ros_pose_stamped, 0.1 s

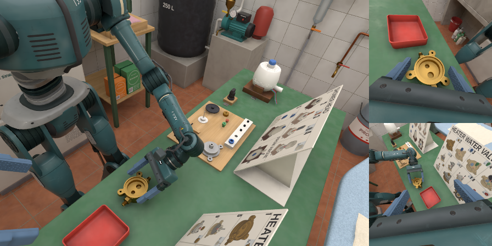R 399 -332 339, 44 63 -65, 84 -54 4, 110. L 408 -95 40, -49 -65 -58, -80 61 0, 92. Base. Camera 640 -383 652, -26 68 -68, 88 46 12
right_pose: {position: {x: 0.3991, y: -0.3321, z: 0.3387}, orientation: {x: -0.792, y: -0.442, z: -0.379, w: 0.184}}
right_gripper: {position: 0.1100}
left_pose: {position: {x: 0.4084, y: -0.0949, z: 0.0400}, orientation: {x: 0.395, y: -0.796, z: 0.203, w: 0.410}}
left_gripper: {position: 0.0920}
base: {forward: 0.0000, left: 0.0000, turn_left: 0.000}

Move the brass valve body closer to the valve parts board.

left_pose: {position: {x: 0.4086, y: -0.0948, z: 0.0402}, orientation: {x: 0.395, y: -0.796, z: 0.203, w: 0.410}}
left_gripper: {position: 0.0600}
base: {forward: -0.0002, left: 0.0003, turn_left: 0.000}
